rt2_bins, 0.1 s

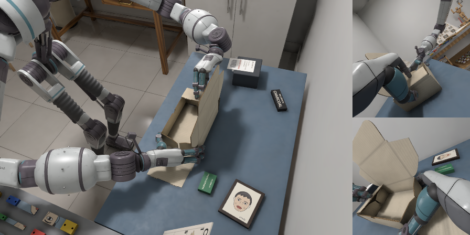R 698 -211 30, -3 88 -47, 100 0 -5, 119, tips 23 -26 144, 30 144 143, 7 144 146. L 696 5 78, 10 -62 -77, 7 78 -62, 30, tips 21 -23 153, 22 -93 154, 8 -54 93. Base. Camera 973 -712 881, -31 55 -78, 91 40 -8

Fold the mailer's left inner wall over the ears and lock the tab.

0 128 128 128 128 128 128 0 127 127 128 128 129 128 128 129 127 128 127 128 129 128 128 189 128 128 128 128 128 128 128 128 128 128 128 128
